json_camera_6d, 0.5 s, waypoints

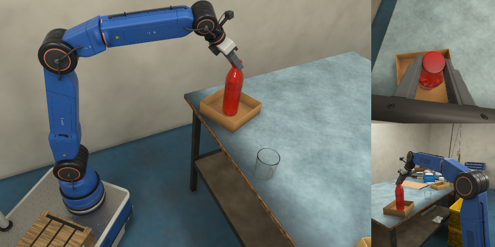R 204 -240 1144, 53 39 75, 47 60 -65, 38. Camera 856, 1 -74 -68
{"arm": {"position": [0.204, -0.240, 1.144], "rotation": [0.704, -0.697, -0.134, 0.469, 0.599, -0.649], "gripper": 0.038}}

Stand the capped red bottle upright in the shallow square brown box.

{"arm": {"position": [0.204, -0.239, 1.144], "rotation": [0.705, -0.697, -0.135, 0.469, 0.600, -0.648], "gripper": 0.064}}
